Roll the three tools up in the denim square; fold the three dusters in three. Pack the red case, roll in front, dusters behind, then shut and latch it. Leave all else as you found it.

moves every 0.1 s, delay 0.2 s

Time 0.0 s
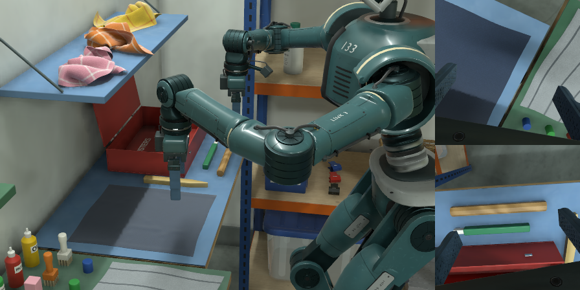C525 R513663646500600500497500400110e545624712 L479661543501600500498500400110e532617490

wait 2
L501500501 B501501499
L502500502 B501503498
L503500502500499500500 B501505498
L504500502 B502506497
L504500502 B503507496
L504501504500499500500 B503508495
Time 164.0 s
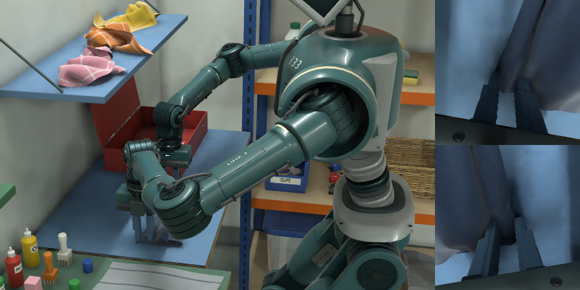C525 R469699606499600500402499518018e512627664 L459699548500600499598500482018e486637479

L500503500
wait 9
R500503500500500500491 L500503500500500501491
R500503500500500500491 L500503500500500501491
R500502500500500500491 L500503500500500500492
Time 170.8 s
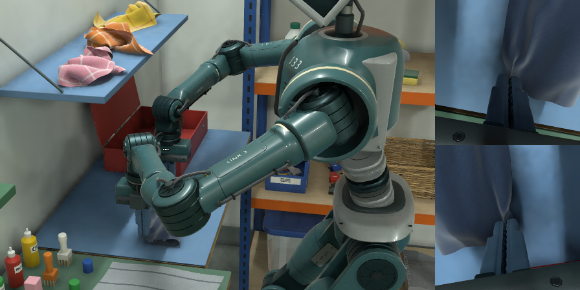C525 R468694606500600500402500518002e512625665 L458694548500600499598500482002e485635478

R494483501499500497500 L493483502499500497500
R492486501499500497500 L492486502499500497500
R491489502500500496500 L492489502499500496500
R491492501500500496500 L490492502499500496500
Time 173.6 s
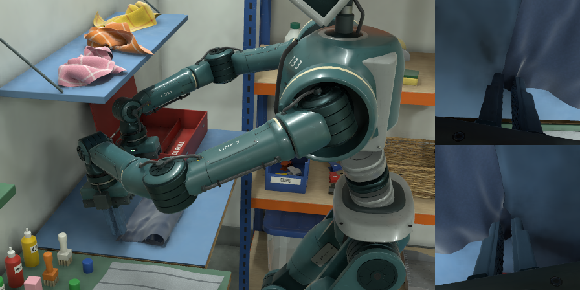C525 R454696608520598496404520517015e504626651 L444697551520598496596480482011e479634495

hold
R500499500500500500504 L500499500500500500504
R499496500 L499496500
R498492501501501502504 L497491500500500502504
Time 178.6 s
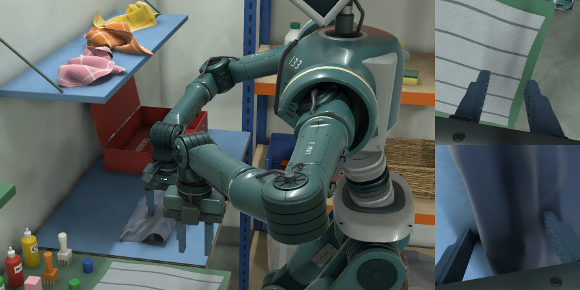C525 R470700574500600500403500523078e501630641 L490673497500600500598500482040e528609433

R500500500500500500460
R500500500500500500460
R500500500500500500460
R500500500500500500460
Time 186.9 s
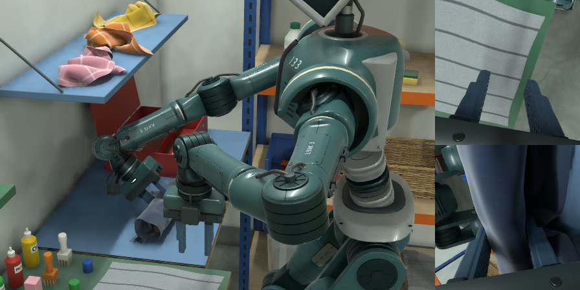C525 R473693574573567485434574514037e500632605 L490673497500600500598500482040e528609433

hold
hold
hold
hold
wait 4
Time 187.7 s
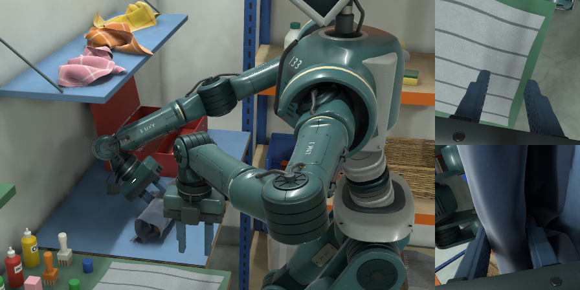C525 R473693574573567485434574514037e500632605 L490673497500600500598500482040e528609433

hold
hold
hold
hold
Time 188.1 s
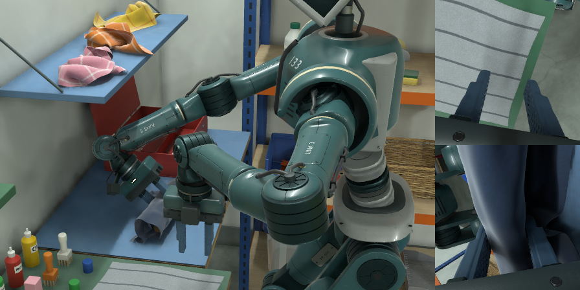C525 R473693574573567485434574514037e500632605 L490673497500600500598500482040e528609433

hold
hold
hold
hold
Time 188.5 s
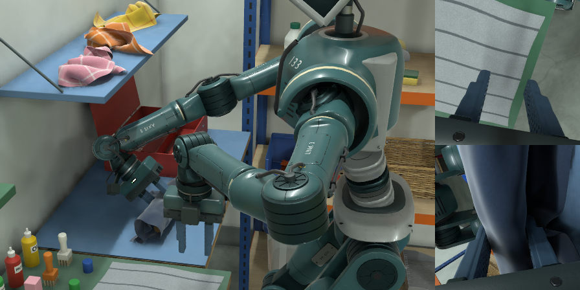C525 R473693574573567485434574514037e500632605 L490673497500600500598500482040e528609433

hold
hold
hold
hold
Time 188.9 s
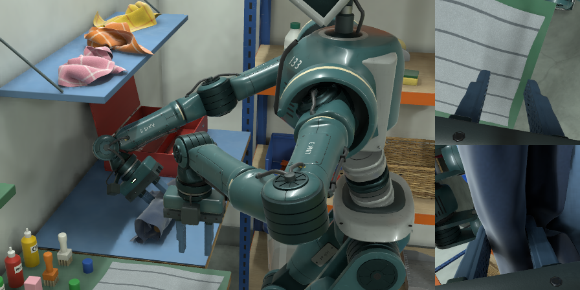C525 R473693574573567485434574514037e500632605 L490673497500600500598500482040e528609433

hold
hold
hold
hold
hold
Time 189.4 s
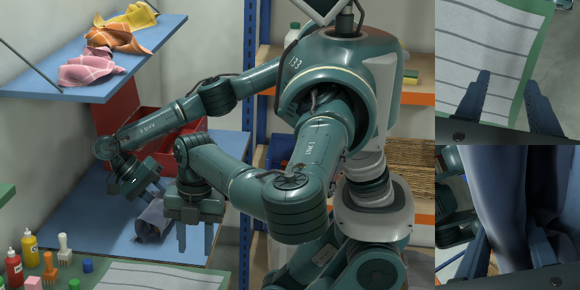C525 R473693574573567485434574514037e500632605 L490673497500600500598500482040e528609433

hold
hold
R500500500500500499500
R503499502
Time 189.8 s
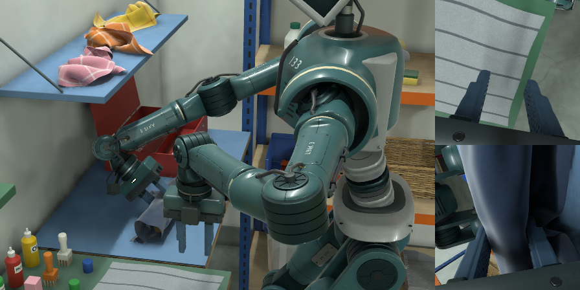C525 R473693574573567485434574514037e500632605 L490673497500600500598500482040e528609433

R508495503
R511492506
R512491506500500500500
R513490508
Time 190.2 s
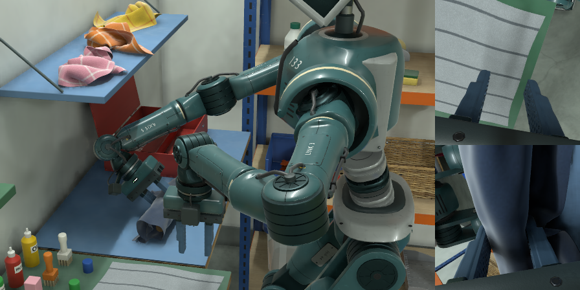C525 R474692574573567485435574514037e500633612 L490673497500600500598500482040e528609433

R513488512e500494534
R511486517e499488533
R510486520500499499500e500485530
R509486522e501483528
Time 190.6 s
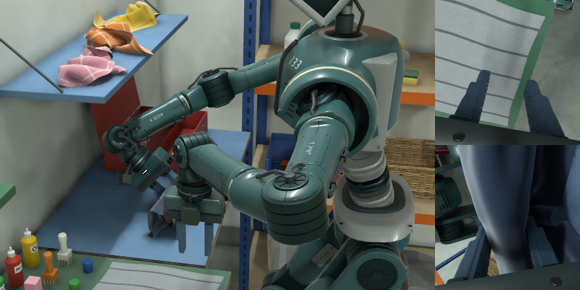C525 R480688578573567486434574514037e500633628 L490673497500600500598500482040e528609433

R508486524e504485529
R508487526500499500500e507490529
R508489527e507490527
R507491528e505484524
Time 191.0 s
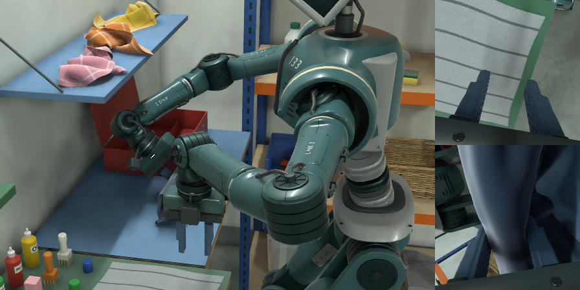C525 R484681589573567486434574513037e501626644 L490673497500600500598500482040e528609433

R506494527e507487522
R505496527e509493521
R505498528e510496520
R505499528e510496519
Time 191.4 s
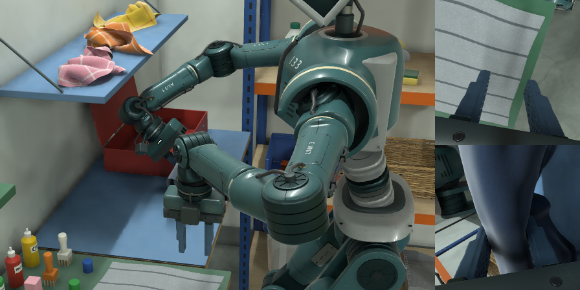C525 R487678600573567487434574513037e503621653 L490672497500600500598500482040e528609433

R505499528500499501500
R505499529
R505499530e510489517
R505499531e511486517
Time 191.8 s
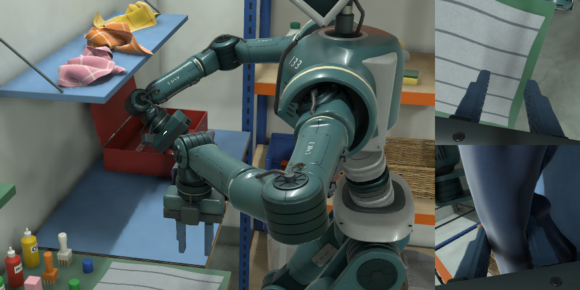C525 R489677612573568487434574512037e508619661 L490673497500600500598500482040e528609433

R504499530e512490516
R504500530
R504499529500500501500
R504499528
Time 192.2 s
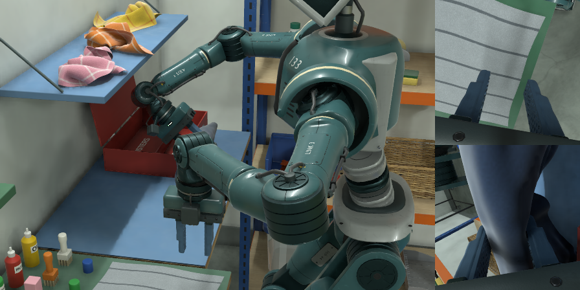C525 R492677627572568487433573512037e514615671 L490673497500600500598500482040e528609433

R504499527
R504500527501500500500e508491509
R504499526e507488508
R503498524500500501500e508491508
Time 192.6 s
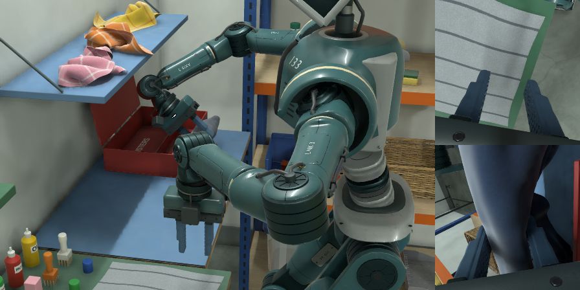C525 R493677640572569487432573512037e519613676 L490673497500600500598500482040e528609433

R501499523500500501500
R499500523501500502500
R497500521501500503500
R494498520501500503500
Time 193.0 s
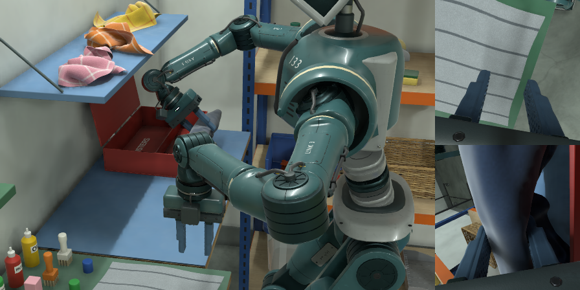C525 R494677651571570487431572512037e522610679 L490672497500600500598500482040e528608433

R492498520501500503500
R490498520501500503500
R491498516
R495499508500500501500
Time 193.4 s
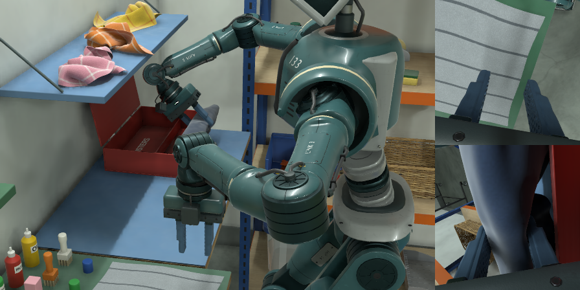C525 R492676659568573488429569513037e523610680 L490673497500600500598500482040e528608433

hold
hold
hold
hold
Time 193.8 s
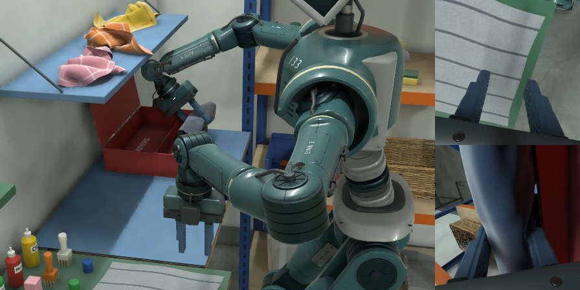C525 R490676663566574488427567514037e523609680 L490673497500600500598500482040e528608433

R489500502501500504500
R478501505501500507500
R477501505501500508500
R481503504502499508500
R485505503502499507500
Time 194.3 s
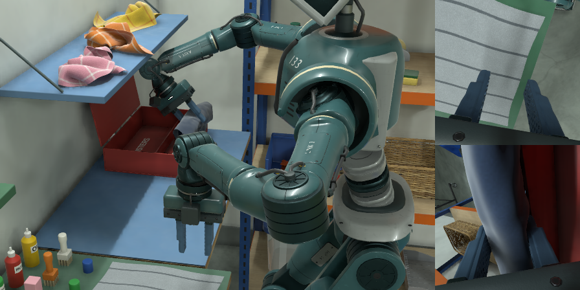C525 R484676664561578488423562514037e520609678 L490673497500600500598500482040e528608433

R489507502501500505500
R492510502501500504500
R492512502501500505500
R491515501501500508500
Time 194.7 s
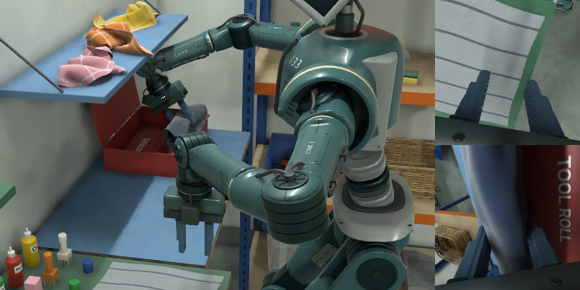C525 R478678665554583490418555515037e519609677 L490673497500600500598500482040e528608433

R491516501502500510500
R493513502502500510500
R495509501501500509500
R497507500501500508500
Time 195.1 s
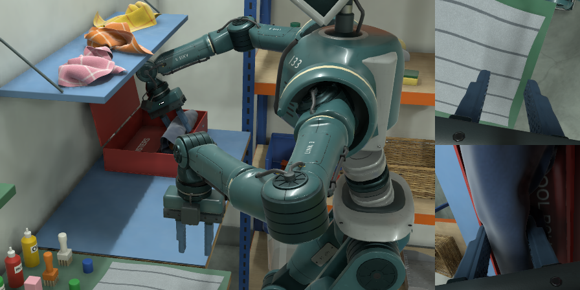C525 R474685666545589492412546516037e520611677 L490673497500600500598500482040e528608433

R497507501502501508500
R497508501502501509500
R497509500502500510500
R497509500501500511500
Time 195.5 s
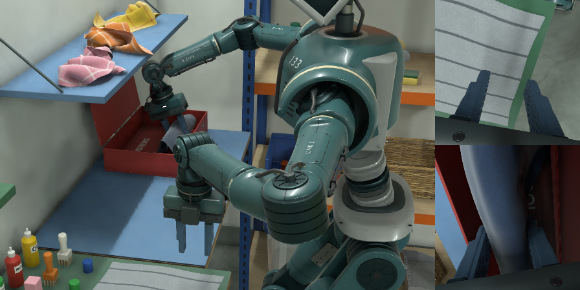C525 R473689666533594494407533517037e524611681 L490673497500600500598500482040e528608433

R497510500501501511500
R497510501502501511500e512498508
R498509500502501510500e511497507
R498507500502501510500
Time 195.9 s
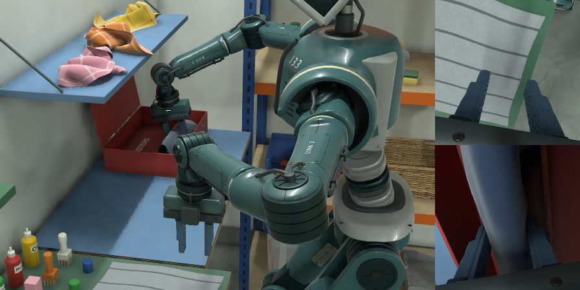C525 R471693667517598497403517518037e529612685 L490673497500600500598500482040e528608433

R499507500502500509500
R500505500501500506500
hold
hold
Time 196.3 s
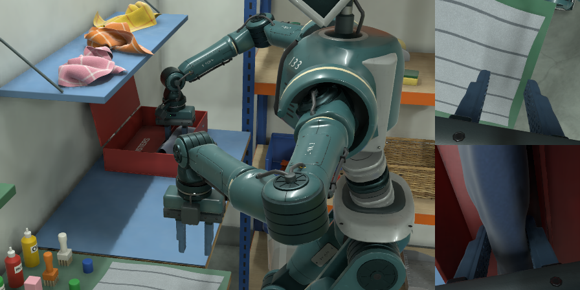C525 R470696667502600500402502520037e534611688 L490672497500600500598500482040e528609433

hold
hold
hold
hold
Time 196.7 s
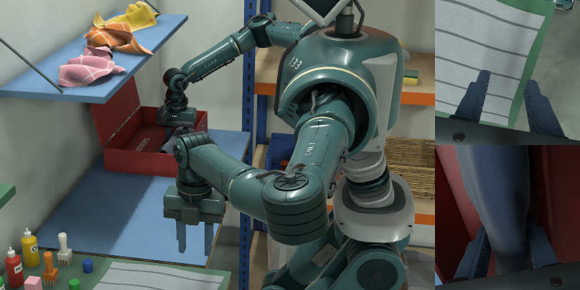C525 R470697667500600500402500520037e535611688 L490673497500600500598500482040e528609433

hold
hold
hold
hold
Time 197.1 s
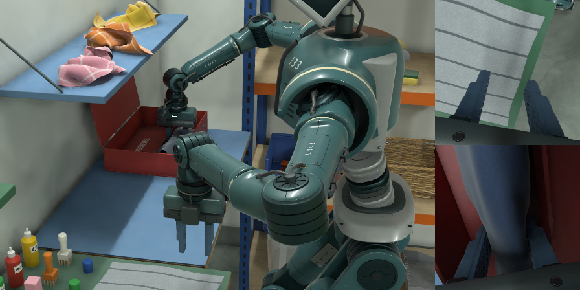C525 R470697667500600500402500520037e535611688 L490673497500600500598500482040e528609433

hold
hold
hold
R501503500
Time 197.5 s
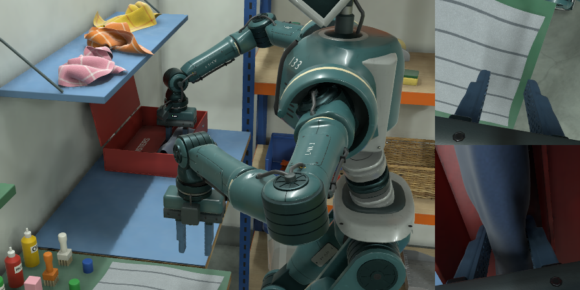C525 R470697667500600500402500520037e535611688 L490673497500600500598500482040e528609433

R501505500501500500510
R501504500501500499507
R502502500500500499505
hold
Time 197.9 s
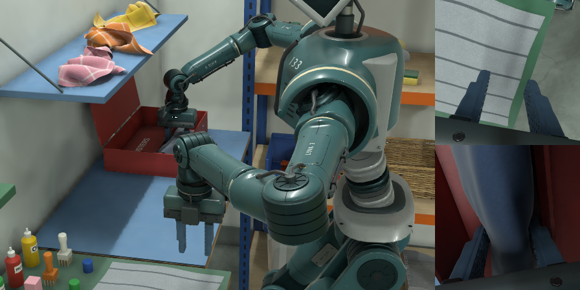C525 R471698667500600501402500520046e535611688 L490673497500600500598500482040e528609433

hold
hold
hold
R500494500
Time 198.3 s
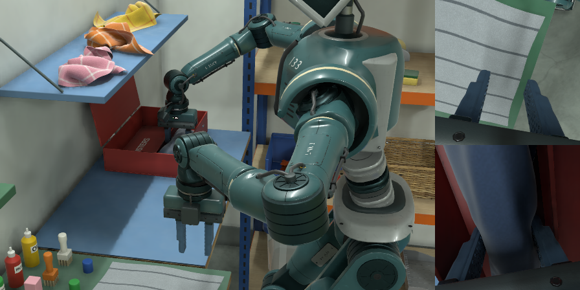C525 R471698667500600500402500520048e535612688 L490673497500600500598500482040e528609433

R500488500
R500481500
R500476500
R500475500
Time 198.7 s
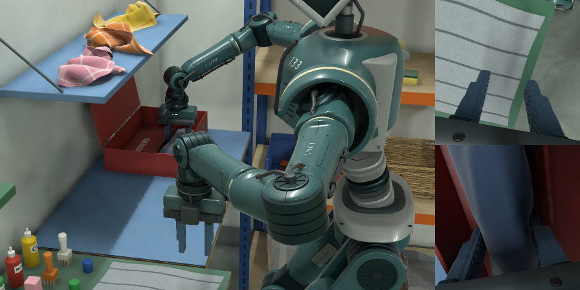C525 R471695667500600500402500520048e536611688 L490673497500600500598500482040e528609433

R500477500
R503482500
R506487499
R509490498
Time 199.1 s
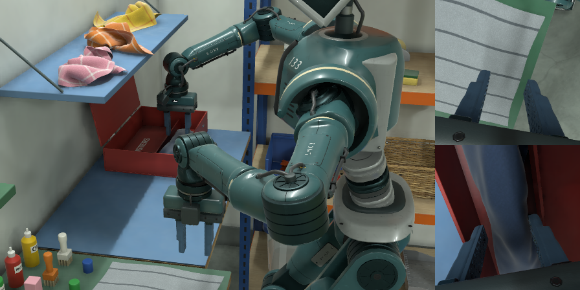C525 R471683667500600500402500520048e539606690 L490673497500600500598500482040e528609433

R511491498
R508495498
hold
hold
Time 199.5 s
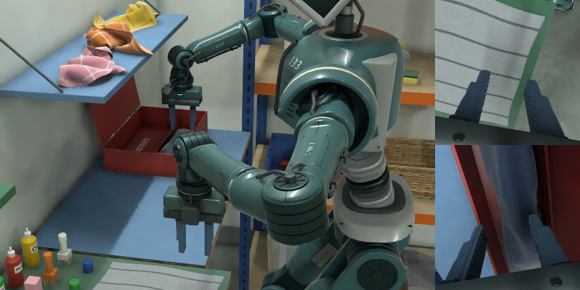C525 R475680666500600500402500520048e542605691 L490672497500600500598500482040e528609433

hold
R517497494500500500495 L496494506501500500500
R534493488500499500491 L491487512502500500500
R538490486 L490485513502500499500
R533488486500499500495e524495506 L491485514502500499500
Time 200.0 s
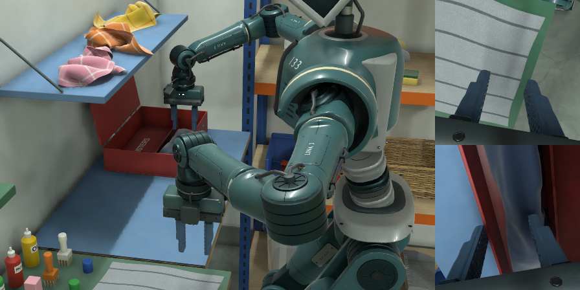C525 R478679665500600500402500520043e545605693 L489672498500600500598500482040e527609433

R525486487 L492485514502500500500
R517485489 L493484514502500500500
R507481490500500501500 L494484514503500501500
R500477491501500502497 L494484515503500502500
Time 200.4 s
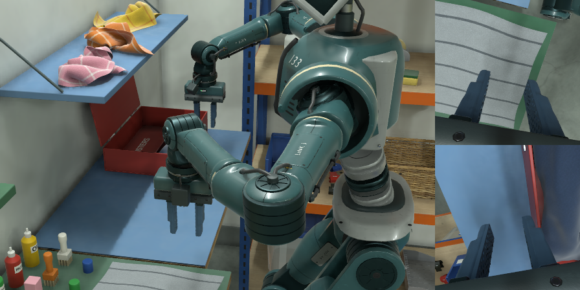C525 R493674659500600501402500518034e556603696 L485665505501600503598500482040e520611436

R497471490501500503500 L495484515503500503500
R496466490500500504500 L496483514503500503500
R496461490500500504500 L496482514504501503500
R496458490501500504496 L497482515504501503500
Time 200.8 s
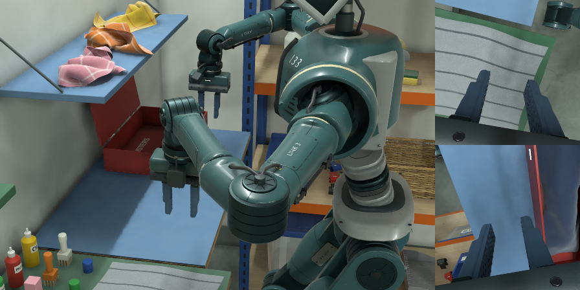C525 R494664654497600502402496518031e557601696 L483658511498600508598503482040e515612439

R495455490501500504500e493484496 L497483515503500503500
R495454490501501504500e493482496 L497482515503500503500
R495453490501501504500e491483495 L497481516503500502500
R495453490501500504497e491482495 L498481517503500502500
